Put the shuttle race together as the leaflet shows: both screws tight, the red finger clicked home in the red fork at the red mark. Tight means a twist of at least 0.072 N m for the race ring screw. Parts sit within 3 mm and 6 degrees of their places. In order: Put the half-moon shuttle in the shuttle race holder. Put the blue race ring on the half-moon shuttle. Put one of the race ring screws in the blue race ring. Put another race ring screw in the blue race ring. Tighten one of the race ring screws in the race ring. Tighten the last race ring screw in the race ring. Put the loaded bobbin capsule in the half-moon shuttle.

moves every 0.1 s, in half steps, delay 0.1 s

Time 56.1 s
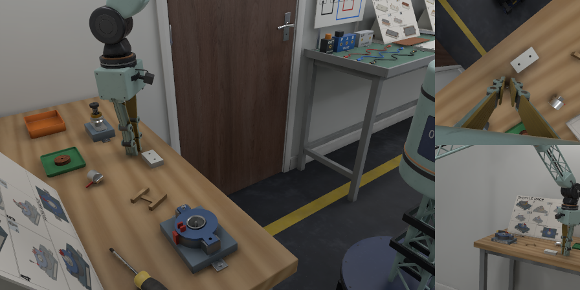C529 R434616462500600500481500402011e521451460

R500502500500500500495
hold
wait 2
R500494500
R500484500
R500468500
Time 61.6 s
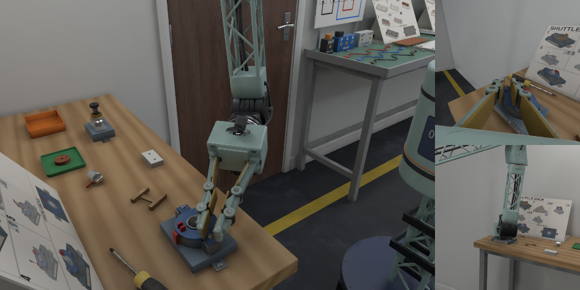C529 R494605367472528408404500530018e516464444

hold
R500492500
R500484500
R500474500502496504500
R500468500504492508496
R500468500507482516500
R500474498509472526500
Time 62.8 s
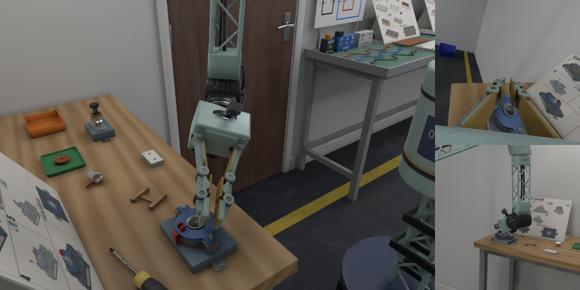C529 R494597366495533406407465492014e520454448

R500500498510448550500
R500500496508448550500
R500500496506448550500
R500502498504448550500
R500500498502446550500
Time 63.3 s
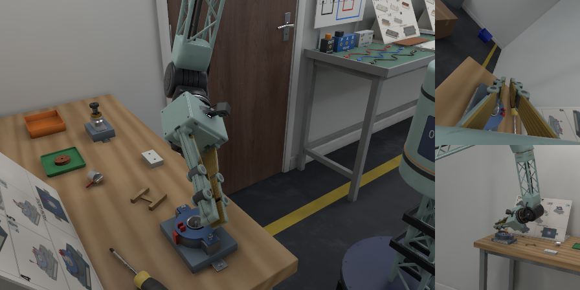C529 R494598366521543412445431453014e521452444

R502500496500444550500
R500502496498444550500
R500502498498444548500
R500500498496442548500
R502500496496442546500
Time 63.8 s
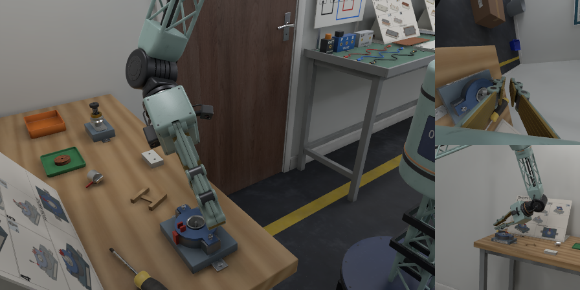C529 R494598366540556427507419442014e522451436

R502502496494442546500
R502500496494440544500
R500500498494438544500
R500500498492436544500
R500500498492436542500
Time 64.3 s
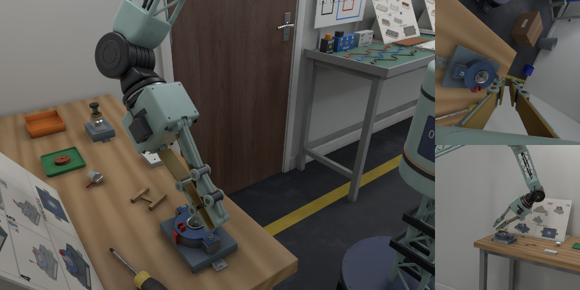C529 R494598365548570447564431468014e526447426

R500502498492436540500
R500502496492434540500
R500500496494434540500
R500498496494434538500
R500500498493432536500
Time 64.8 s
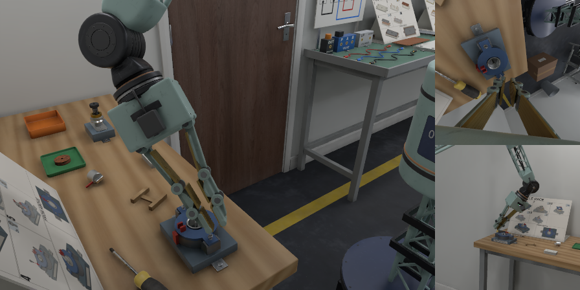C529 R493598365545583467589459520014e532442416

R498502500493430536500
R500500498493430534500
R502500496495430534500
R500500496497430532500
R500498498497428532500
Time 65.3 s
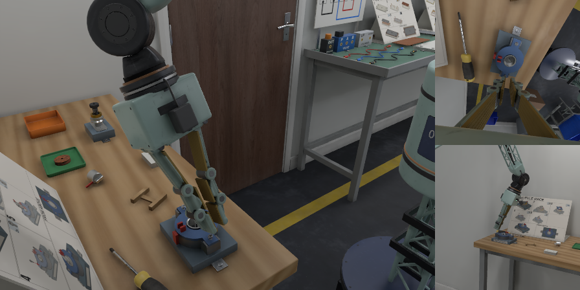C529 R493598364533593485567489573014e540433407

R500500498499428532500
R500500498499428530500
R500502496501428528500
R498502500501432528500
R500506498503444522500
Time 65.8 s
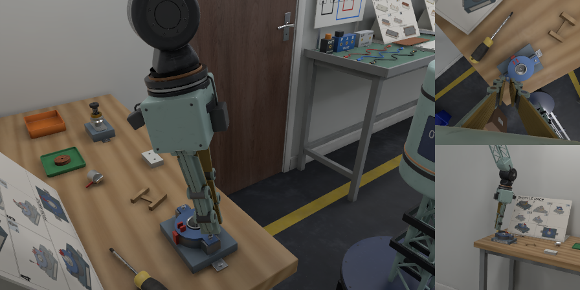C529 R492598364513599497510502600014e550424400

R502510498503458518500
R500512498502474510500
R502510500502488506500
R500506502
R500504500500500500500
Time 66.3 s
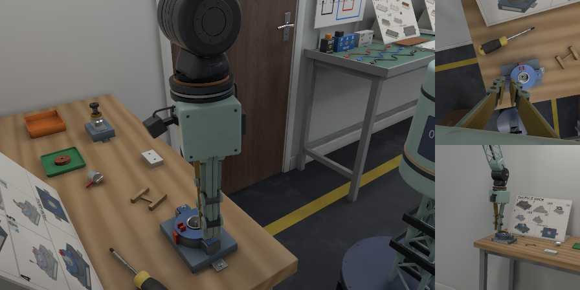C529 R492600363500600500475500597014e554421396

hold
hold
hold
R500504502
R500508502
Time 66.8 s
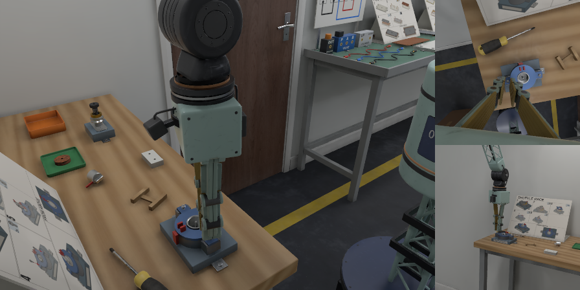C529 R492601363500600500475500597014e554422396

R500512502
R500514502
R500514502
R500512500
R502510500
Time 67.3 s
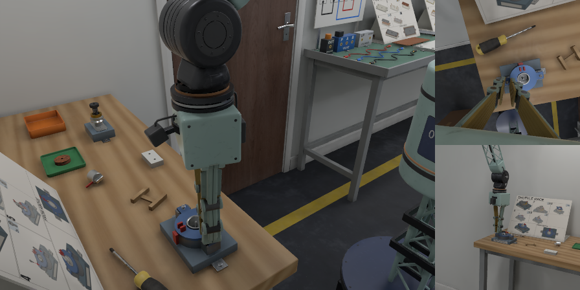C529 R492604364500600500475500597014e553423396

hold
R500504500
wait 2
R500500500
R500496500500500500486
hold
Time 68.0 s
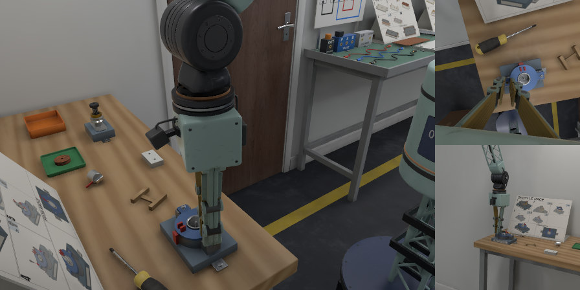C529 R492605364500600500475500597014e552424396

hold
hold
hold
R500502502
R500504502500506500500
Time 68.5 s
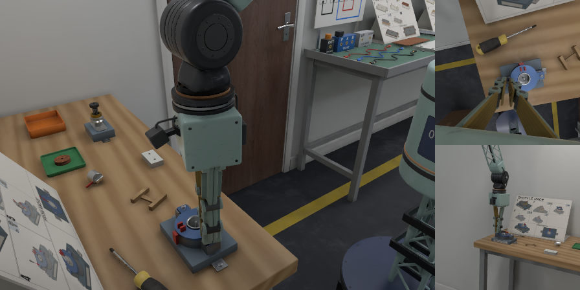C529 R492605363500600500475500597008e552424396

R500504502500534500500
R500504502500566500500
R500504502502584500500
R500504502502586500500
R500504502500586500500
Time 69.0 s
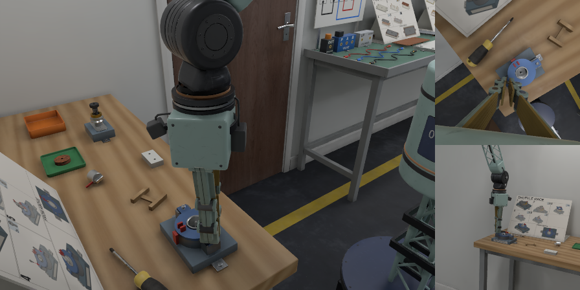C529 R492605363500600500522500598007e552424396

R500504502500586500500
R500504502500586500500
R500504502502586500500
R500504502500586500500
R500504502500588500500
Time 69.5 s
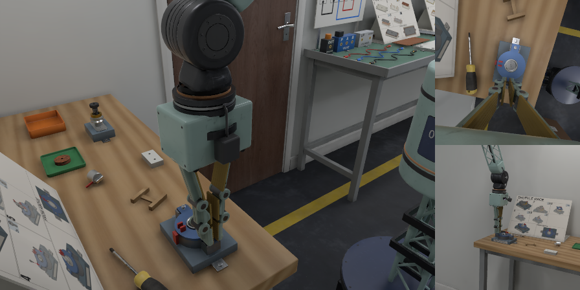C529 R492605363500600500583500555007e553424396

R500504502502588498500
R500504502502586498500
R500504502500586500500
R500504502500586502500
R500504502502586500500
